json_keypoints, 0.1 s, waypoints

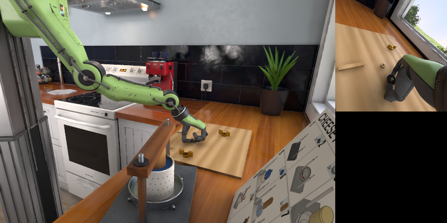R 625 -121 10, 3 0 -100, 100 7 3, 15, tips 17 24 107, 18 65 109, 6 44 74, -10 40 66. Base. Camera 442 -855 373, 9 95 -29, 100 -9 1
{"arm": {"points": [621.2, -121.5, 130.0, 607.6, -122.6, 9.5, 642.7, -120.0, 10.6], "thumb": [17.3, 24.2, 106.9], "index": [17.6, 65.4, 108.6], "middle": [6.1, 43.5, 73.7], "ring": [-9.8, 40.2, 65.6]}, "base": [0.0, 0.0, 0.000]}

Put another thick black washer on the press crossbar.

{"arm": {"points": [621.0, -121.5, 129.8, 609.7, -122.4, 9.3, 640.5, -120.3, 10.4], "thumb": [16.6, 27.3, 105.7], "index": [18.2, 61.2, 106.3], "middle": [6.1, 43.5, 70.7], "ring": [-9.8, 40.2, 62.6]}, "base": [-0.6, 0.0, -0.001]}
